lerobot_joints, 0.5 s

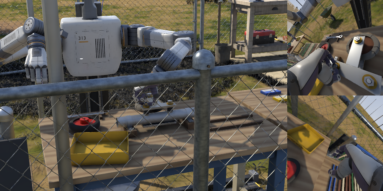R joints 82 44 -57 102 -121 95 -132, 605 -208 222, 0 0 -100, 100 -1 0, 48, tips 15 15 124, 24 78 125, 6 79 125, -10 40 66, -21 39 60. L joints 92 31 -94 60 130 -92 -97, 591 173 102, 0 -1 -100, 57 82 -1, 10, tips 17 -29 106, 17 -65 108, 6 -43 74, -10 -40 66, -22 -40 59. Torso joints 594. Base. Camera 2090 -86 651, -94 16 -31, 17 98 -2
{"right_j1.pos": 81.6, "right_j2.pos": 43.6, "right_j3.pos": -56.9, "right_j4.pos": 102.0, "right_j5.pos": -121.0, "right_j6.pos": 94.9, "right_j7.pos": -132.0, "right_grip.pos": 50, "right_thumb_x.pos": 15.1, "right_thumb_y.pos": 15.1, "right_thumb_z.pos": 124.1, "right_index_x.pos": 23.6, "right_index_y.pos": 78.2, "right_index_z.pos": 125.3, "right_middle_x.pos": 6.0, "right_middle_y.pos": 78.8, "right_middle_z.pos": 125.1, "right_ring_x.pos": -10.1, "right_ring_y.pos": 40.0, "right_ring_z.pos": 66.4, "right_little_x.pos": -21.3, "right_little_y.pos": 39.0, "right_little_z.pos": 59.6, "left_j1.pos": 92.4, "left_j2.pos": 31.4, "left_j3.pos": -94.5, "left_j4.pos": 59.7, "left_j5.pos": 130.5, "left_j6.pos": -92.4, "left_j7.pos": -96.9, "left_grip.pos": 10, "left_thumb_x.pos": 17.1, "left_thumb_y.pos": -29.2, "left_thumb_z.pos": 106.1, "left_index_x.pos": 17.5, "left_index_y.pos": -65.0, "left_index_z.pos": 107.7, "left_middle_x.pos": 6.0, "left_middle_y.pos": -43.1, "left_middle_z.pos": 73.7, "left_ring_x.pos": -10.1, "left_ring_y.pos": -40.3, "left_ring_z.pos": 66.0, "left_little_x.pos": -21.7, "left_little_y.pos": -39.6, "left_little_z.pos": 59.1, "t1.pos": 593.8, "forward.pos": 0.0, "left.pos": 0.0, "turn_left.pos": 0.0}

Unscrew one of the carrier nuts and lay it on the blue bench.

{"right_j1.pos": 81.5, "right_j2.pos": 43.6, "right_j3.pos": -56.9, "right_j4.pos": 102.1, "right_j5.pos": -121.0, "right_j6.pos": 94.7, "right_j7.pos": -132.0, "right_grip.pos": 51, "right_thumb_x.pos": 15.3, "right_thumb_y.pos": 14.8, "right_thumb_z.pos": 124.2, "right_index_x.pos": 23.6, "right_index_y.pos": 78.4, "right_index_z.pos": 125.3, "right_middle_x.pos": 5.9, "right_middle_y.pos": 78.8, "right_middle_z.pos": 125.1, "right_ring_x.pos": -10.1, "right_ring_y.pos": 40.1, "right_ring_z.pos": 66.6, "right_little_x.pos": -20.6, "right_little_y.pos": 39.1, "right_little_z.pos": 59.7, "left_j1.pos": 98.4, "left_j2.pos": 13.0, "left_j3.pos": -112.4, "left_j4.pos": 45.3, "left_j5.pos": 125.2, "left_j6.pos": -115.6, "left_j7.pos": -155.3, "left_grip.pos": 11, "left_thumb_x.pos": 17.0, "left_thumb_y.pos": -29.3, "left_thumb_z.pos": 106.0, "left_index_x.pos": 17.1, "left_index_y.pos": -64.7, "left_index_z.pos": 107.6, "left_middle_x.pos": 6.0, "left_middle_y.pos": -43.4, "left_middle_z.pos": 73.7, "left_ring_x.pos": -10.2, "left_ring_y.pos": -40.3, "left_ring_z.pos": 65.4, "left_little_x.pos": -21.0, "left_little_y.pos": -39.7, "left_little_z.pos": 58.7, "t1.pos": 594.9, "forward.pos": 0.0, "left.pos": 0.2, "turn_left.pos": 0.0}
